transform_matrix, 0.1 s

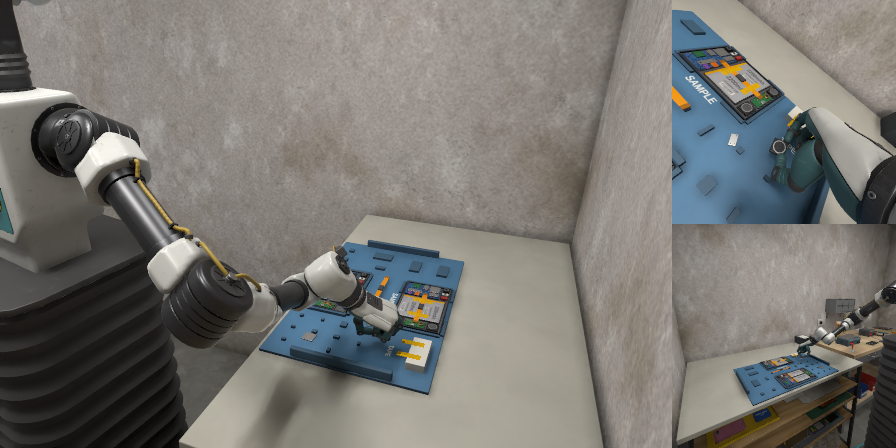R 343 -546 35, 18 9 -98, 49 -87 0, 11, tips 18 28 107, 18 64 108, 6 45 62, -10 42 56, -22 41 51. Base. Camera -434 -900 682, 79 47 -40, 51 -86 0
matrix: 0.854 0.489 0.178 0.343 0.480 -0.872 0.094 -0.546 0.201 0.005 -0.980 0.035; gripper: 0.011; thumb: 0.018 0.028 0.107; index: 0.018 0.064 0.108; middle: 0.006 0.045 0.062; ring: -0.010 0.042 0.056; little: -0.022 0.041 0.051
base: 0.000 0.000 0.000

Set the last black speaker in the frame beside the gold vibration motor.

matrix: 0.645 0.752 0.137 0.365 0.734 -0.659 0.161 -0.508 0.211 -0.003 -0.977 0.035; gripper: 0.000; thumb: 0.019 0.039 0.102; index: 0.020 0.053 0.102; middle: 0.006 0.044 0.063; ring: -0.011 0.042 0.056; little: -0.021 0.041 0.052
